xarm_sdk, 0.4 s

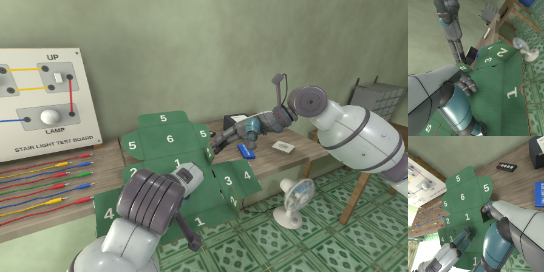R 851 -107 961, -24 87 -43, 87 -1 -49, 119, tips 21 -45 130, 30 160 130, 6 160 132. L 864 30 848, 55 5 -83, -48 83 -27, 79, tips 19 -9 153, 30 -108 154, 6 -108 154. Base. Camera 454 161 1250, 79 -40 -46, -44 -90 2
right.set_servo_cartesian([851.5, -107.0, 960.6, -130.7, -49.2, 48.3])
right.set_gripper_position(850)
right.move_thumb(21.4, -44.7, 130.0)
right.move_index(29.5, 160.3, 130.2)
right.move_middle(5.6, 160.0, 131.7)
left.set_servo_cartesian([863.8, 29.6, 847.8, -162.1, 29.0, -140.9])
left.set_gripper_position(561)
left.move_thumb(18.9, -9.0, 152.6)
left.move_index(30.2, -107.9, 154.3)
left.move_middle(5.9, -108.1, 154.5)
base.move(0.0, 0.0, 0.0)

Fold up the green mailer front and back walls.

right.set_servo_cartesian([860.3, -53.9, 932.4, -142.6, -46.2, 61.1])
right.move_thumb(21.8, -44.6, 130.4)
right.move_index(29.9, 159.1, 130.9)
right.move_middle(5.6, 160.2, 131.6)
left.set_servo_cartesian([871.2, 31.3, 835.9, -162.0, 29.1, -141.2])
left.set_gripper_position(549)
left.move_thumb(23.1, -10.1, 153.6)
left.move_index(29.6, -105.7, 155.2)
left.move_middle(6.0, -108.3, 154.5)
base.move(-0.1, 0.0, 0.0)
